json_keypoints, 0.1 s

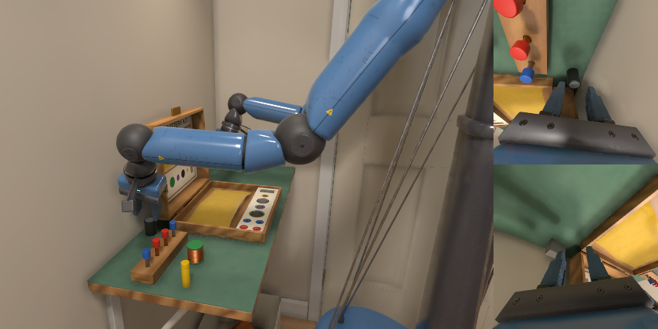R 618 -108 77, 23 32 -92, -81 58 -1, 40. L 638 273 73, 26 -37 -89, 96 17 20, 41. Base. Camera 174 861 430, 31 -90 -31, -94 -33 1
{"right": {"points": [590.2, -145.6, 187.2, 642.8, -125.0, 77.1, 593.9, -90.2, 76.6]}, "left": {"points": [606.9, 317.5, 179.9, 666.9, 278.0, 79.0, 608.2, 267.5, 66.6]}, "base": [0.0, 0.0, 0.000]}

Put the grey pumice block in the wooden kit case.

{"right": {"points": [605.5, -150.7, 185.3, 659.5, -122.9, 77.5, 606.0, -96.0, 74.3]}}
